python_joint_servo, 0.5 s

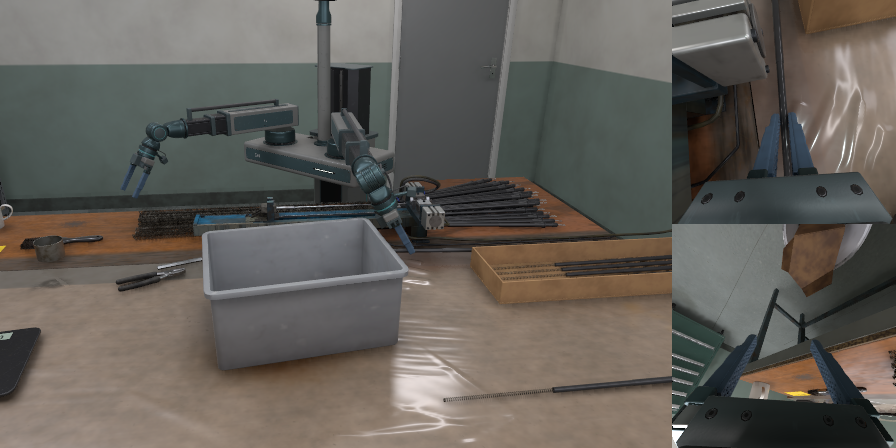R joints 15 41 79 0 -58 -11, 674 -339 788, 51 -13 -85, 10 99 -10, 80. L joints 43 123 131 -30 -88 -94, 451 713 784, -32 39 -87, 77 63 0, 12. Torso joints 502. Camera 1627 1361 1407, -73 -57 -38, -62 79 0
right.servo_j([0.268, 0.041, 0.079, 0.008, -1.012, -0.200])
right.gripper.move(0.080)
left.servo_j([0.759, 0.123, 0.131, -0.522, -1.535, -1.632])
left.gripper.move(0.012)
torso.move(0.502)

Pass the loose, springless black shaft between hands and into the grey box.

right.servo_j([0.268, 0.038, 0.076, 0.007, -0.992, -0.201])
left.servo_j([0.751, 0.123, 0.131, -0.543, -1.538, -1.625])
left.gripper.move(0.000)
torso.move(0.558)
